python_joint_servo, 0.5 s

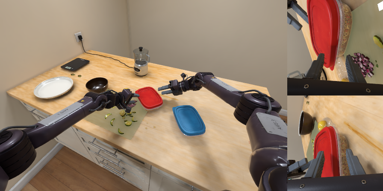R joints 67 51 -76 44 -40 46 -71, 691 -358 73, 53 71 -47, 5 -57 -82, 42. L joints 75 4 -95 52 -21 8 152, 680 -175 71, 39 -74 -55, -5 58 -82, 42. Torso joints 787. Camera 137 -32 595, 70 -26 -66, -34 -94 0
right.servo_j([1.168, 0.893, -1.328, 0.775, -0.706, 0.811, -1.239])
right.gripper.move(0.042)
left.servo_j([1.316, 0.077, -1.652, 0.912, -0.372, 0.132, 2.650])
left.gripper.move(0.042)
torso.move(0.787)

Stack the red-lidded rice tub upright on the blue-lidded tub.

right.servo_j([1.139, 0.884, -1.309, 0.791, -0.686, 0.788, -1.233])
left.servo_j([1.299, 0.019, -1.658, 0.830, -0.358, 0.158, 2.629])
